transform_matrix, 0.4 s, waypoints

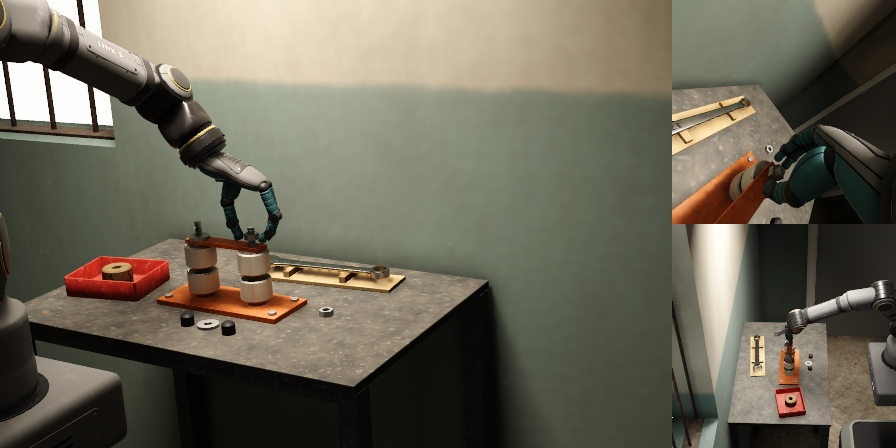R 503 -44 909, 0 0 -100, 17 -99 0, 26, tips 13 20 104, 20 59 106, 5 58 105. Base. Camera -609 -860 1319, 82 50 -28, 51 -86 -6
matrix: 0.986 0.168 -0.001 0.503 0.168 -0.986 0.000 -0.044 -0.001 0.000 -1.000 0.909; gripper: 0.026; thumb: 0.013 0.020 0.104; index: 0.020 0.059 0.106; middle: 0.005 0.058 0.105
base: 0.000 0.000 0.000

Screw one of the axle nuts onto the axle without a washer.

matrix: 0.417 0.909 -0.004 0.503 0.909 -0.417 -0.003 -0.043 -0.004 -0.003 -1.000 0.908; middle: 0.005 0.059 0.105
